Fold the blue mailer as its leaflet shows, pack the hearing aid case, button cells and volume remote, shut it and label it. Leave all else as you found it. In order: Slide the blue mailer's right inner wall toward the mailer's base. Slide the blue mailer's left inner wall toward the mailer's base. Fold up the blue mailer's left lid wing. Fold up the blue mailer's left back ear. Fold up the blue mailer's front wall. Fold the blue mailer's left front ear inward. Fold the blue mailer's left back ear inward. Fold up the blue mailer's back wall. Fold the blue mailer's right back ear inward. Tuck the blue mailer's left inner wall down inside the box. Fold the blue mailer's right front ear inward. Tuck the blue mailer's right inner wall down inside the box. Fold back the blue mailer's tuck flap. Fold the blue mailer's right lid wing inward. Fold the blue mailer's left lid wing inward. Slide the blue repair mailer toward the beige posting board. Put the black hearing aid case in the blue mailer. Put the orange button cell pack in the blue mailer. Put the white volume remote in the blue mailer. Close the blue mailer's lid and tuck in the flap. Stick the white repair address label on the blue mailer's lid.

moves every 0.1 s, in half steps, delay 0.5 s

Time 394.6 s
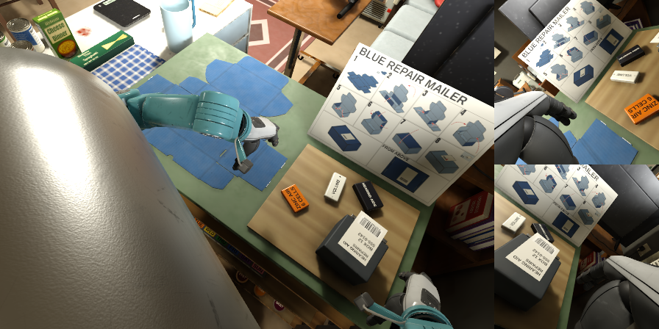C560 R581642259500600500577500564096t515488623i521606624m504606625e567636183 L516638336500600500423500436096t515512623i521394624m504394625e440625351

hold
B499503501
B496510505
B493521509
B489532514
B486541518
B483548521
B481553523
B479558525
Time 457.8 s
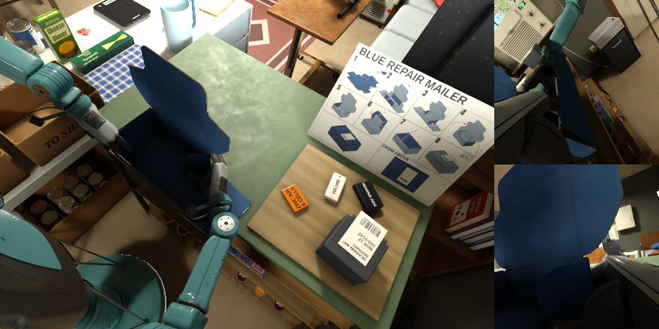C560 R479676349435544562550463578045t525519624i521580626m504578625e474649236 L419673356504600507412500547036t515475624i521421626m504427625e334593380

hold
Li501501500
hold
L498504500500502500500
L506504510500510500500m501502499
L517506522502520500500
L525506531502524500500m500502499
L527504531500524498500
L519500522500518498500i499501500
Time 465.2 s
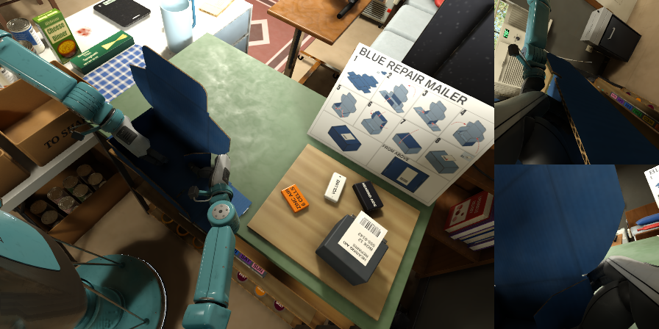C560 R480670352433543560559483579051t515513625i521580626m504578625e490638236 L444676355527592527424503564067t513496624i519415625m504413625e354599378

Li504492500
Rt502503500 Lt503496500
Li504492500
Rt502503500 Li504492500
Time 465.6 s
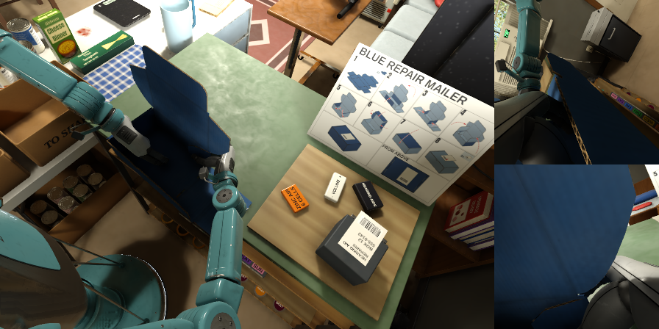C560 R482670359429541558563500578060t514508625i521583626m504583625e493634244 L444676355527592527424503564066t514496624i520415625m504413625e354599379

Li504491500
R504504502t501503500 Lt503496501
Li504491500
Li504490500
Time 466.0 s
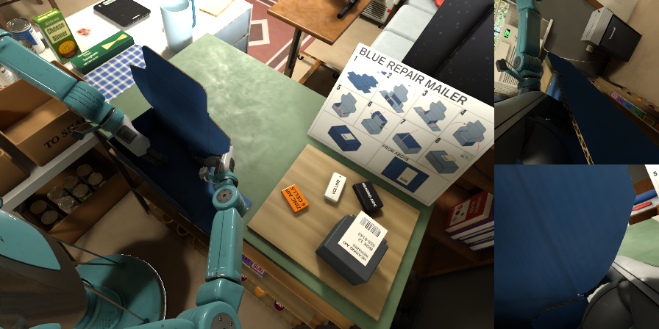C560 R483670359429541558563500577060t515508624i521583626m504583625e493634244 L444675356527592527423503564066t515495624i521415625m504413625e353599379

Rt500502499
hold
Lt503497500
Rt499502500 L498532500i504490499
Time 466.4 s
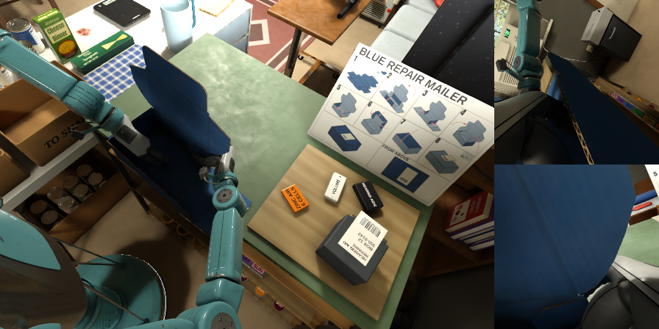C560 R483670359429541558563499577058t516510624i521583626m504583625e493634244 L444675356527592527423503564066t515494624i521414625m504413625e353599379

Li504489499
R508502494t499498501i500503500m500503500
R515500476t499497501
R525496459t499497501
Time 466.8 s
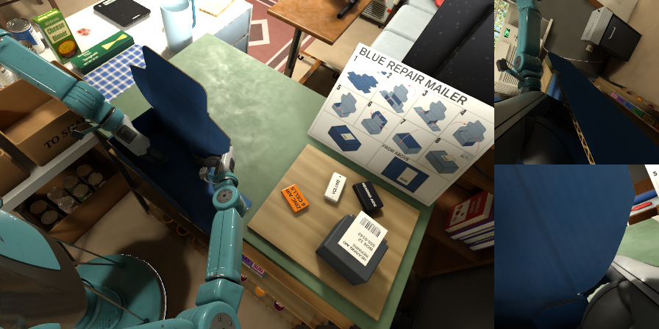C560 R483671359429541558563500577057t516511624i521583626m504583625e493634244 L444675356527592528423503564065t515494625i521414626m504413625e353599379

R537490453m500501500 Li503489499
R549488451498500500500t500499500
R563482446498500498500 Lt503498500
R552480427498500498500t500500499
R523482397 Li504489499
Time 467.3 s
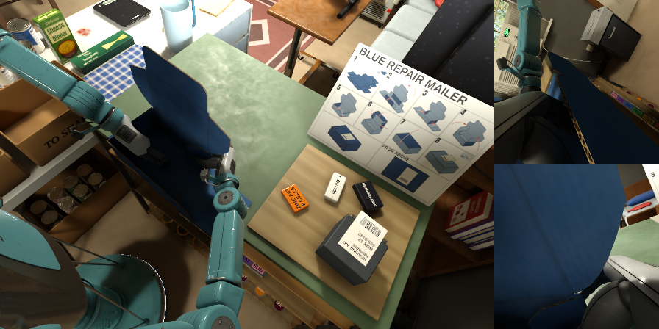C560 R484670357429541558563500577062t515508624i521585626m504585625e494634242 L444675356527592528423503564065t515493624i521413625m504413625e353599379

R495486376498498498500e503460382
R481490370e491456378 Li504488500
R465500377e475464385
R445512385 Lt503498501
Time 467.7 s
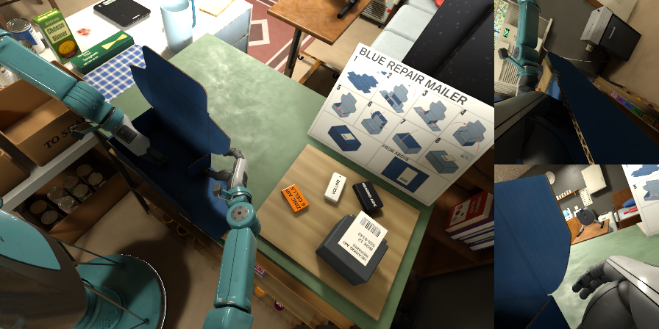C560 R493667346430542558564500577064t515507625i521586626m504586625e497631232 L444675356526592528423503564066t515493624i521413625m504413625e353599379

R431520392
R423524396
R422526420
R423524460 Lt501495500i501497500m501501500
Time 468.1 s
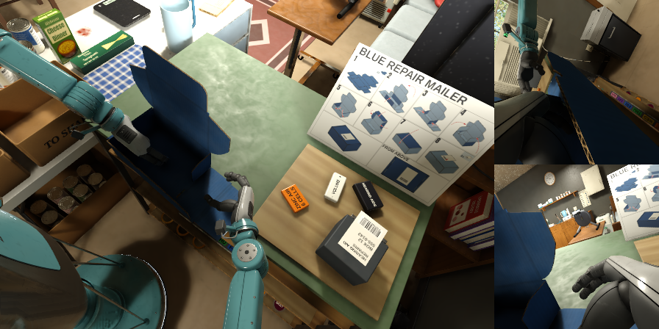C560 R494664322431544557564499577064t515507624i521586626m504586625e497623209 L444676356527592528423503564066t515494624i521413625m504413625e353599379

R438518506 Lt501489500i500504500m501503500
R463512539 Lt501483499i500509500m500505499
R493504558
R522500565 Lt503488500m500501500
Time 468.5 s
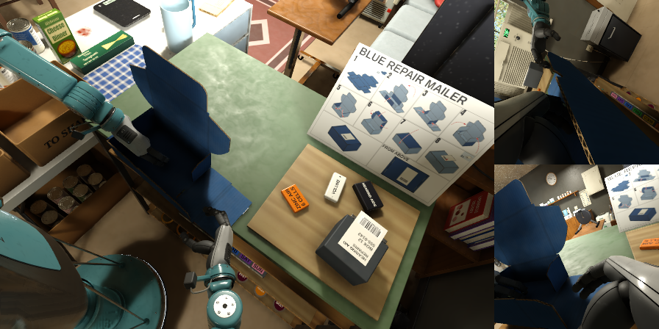C560 R480667298431544557563499577064t515507624i521586626m504586625e486619188 L444675356527592528423503564069t515494625i521409626m504413625e353599379

R528498569 L496530506502498506500t504498500i501508500m500499500
R518498574500500502500m500501500 Lt504502500i501506500m500498500
R498498574 Lt504503500i502505500m500497500
R478498571502502502500i500503500 Lt504504501i502503501
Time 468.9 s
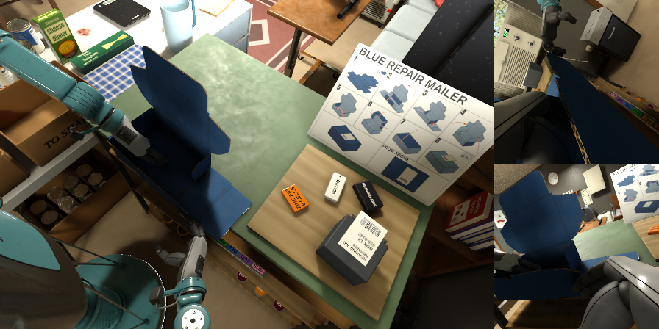C560 R467670296430544557563499578064t515507624i521586626m504586625e481622185 L444676355527592528423503564064t512491624i520410625m504416625e354599379

R457500557502502502500 L492528508t504504501i502502501m500498501
R439504538502500502500i501503500e511512548 Lt504505501
R430504514e499514526 Li502501500
R428506492
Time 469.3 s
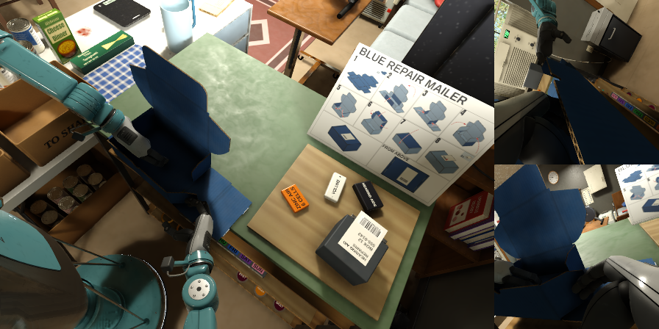C560 R470670308430543557563500578063t515507624i521585626m504586625e491624198 L445676355527592527424503565056t511485624i519412625m504417625e354600378

R444506485 Lt504506501
R472504493i500499499
R492502500i500498499 Lt504507500
Ri500499500
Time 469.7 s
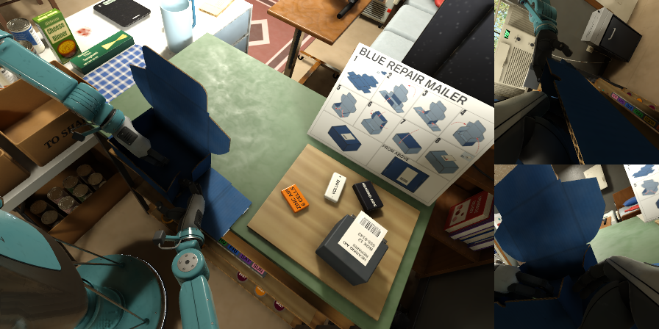C560 R462669322430541558564499577065t515507624i521587626m504586625e497625211 L445676355527592527424503565058t512486624i519413625m504413625e354600378

R512500500i499499501 Lm500499500
R532498497 Li502500501
R548494493i500498500
R558490485i500498500
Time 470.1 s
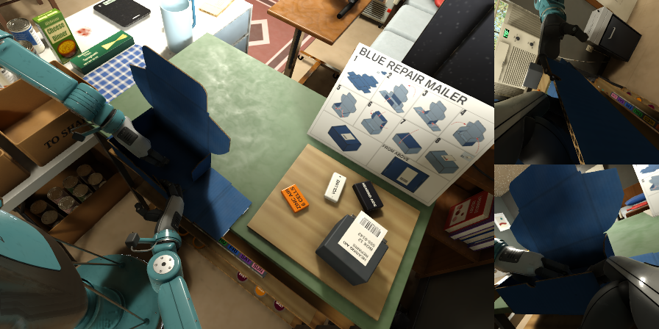C560 R451670320430541558564499577065t515507624i522588625m504587625e495627212 L445676355527592528423503564058t511486624i519412624m504413625e354600378

R563486470498500500500
R571480454498500498500
R557482459498500498500
R529492479i500501500
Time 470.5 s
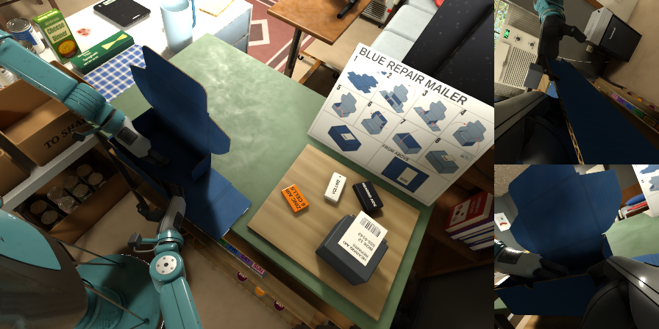C560 R453669320429541558563499577065t515507624i521588626m504587625e496626210 L445676355527592527424503564059t512487624i519413624m504413625e354600378

R508498498
hold
hold
hold
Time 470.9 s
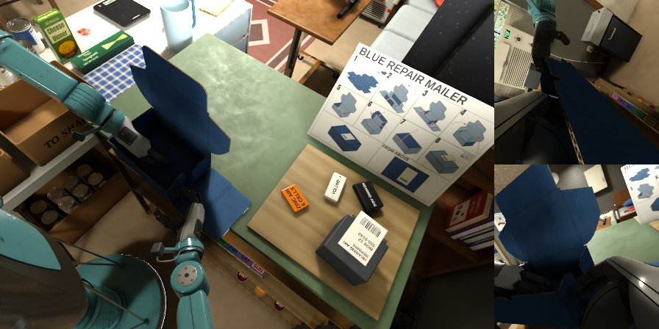C560 R466666313430542558563500577064t515507624i521586626m504587625e495621201 L445676355527592527424504565059t511487624i519412625m504412625e354600378

hold
R500502504
hold
hold
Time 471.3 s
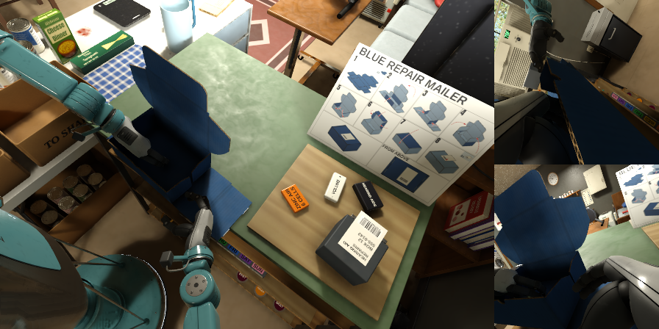C560 R470665310430542557563500577065t515507624i521587626m504587625e493620197 L445676355527592527424504565060t511487624i519412625m504412625e354600378

hold
R498504484496528506500t500497501i500503500m500503500
R493506464492558512500t500498501i500502500m500502500e499474474
R491508452490570514500t500495500i500505500m500505500
R491512452488572514500t500497500i500503500m500503500
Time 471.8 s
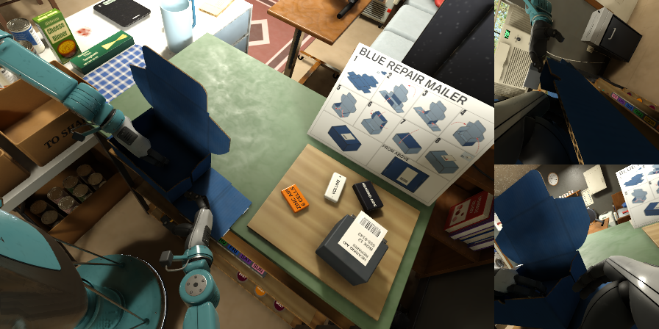C560 R470665310430542557563500577065t515507624i521587626m504587625e493620197 L445676355527592527424504565060t511487624i519412625m504412625e354600378

R491516452488578518500t500493500i500506500m500507500
R491522452488580518500t501497500i500503500m500503500
R493532462490566518500t501493500i500507500m500507500
R499544478492548516500
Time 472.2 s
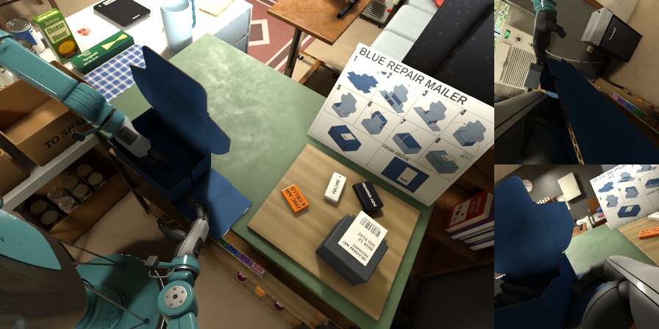C560 R469665307441541569577504564069t515505625i521589626m504589625e494617195 L445676355527592527424504565060t511487624i519412625m504412625e354600378

R514564496496528514500
R524574511498514510500t500499500
R541552537498506504500
R549514553498502498500t500502500i500498500m500497500
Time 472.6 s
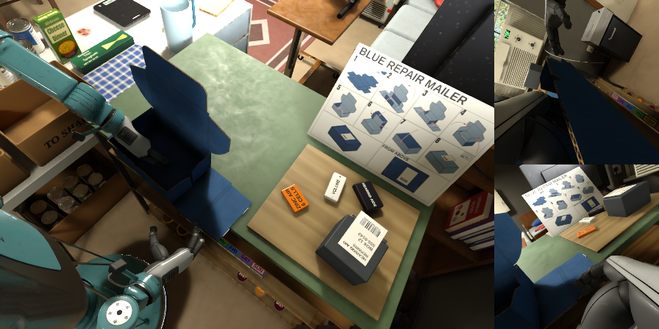C560 R469668297479542588597518514081t515499625i521595626m504595625e483625190 L445676355527592527424504565060t511487624i519412625m504412625e354600378

R539474537498492488500t500504500i500496500m500496500
R522448509499480478500
R510440494505478468500t500507501i500496501m500498500
R504444496513478462500t500517501i500490501m500494500
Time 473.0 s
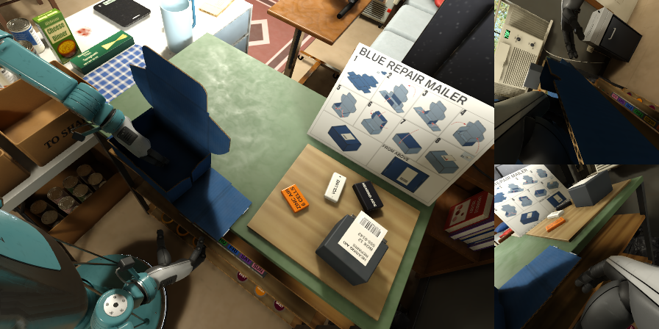C560 R472680295497544590596528490091t515494625i521600626m504599625e473634191 L445676355527592527424504565060t511487624i519412625m504412625e354600378

R494444506523472457500t500522501i500487501m500492500
R486442518529466453500t500515500m500494500
R475442537531460453500t500486498i501510498m500505500
R465444551531456457500t500484499i501511498m500504500
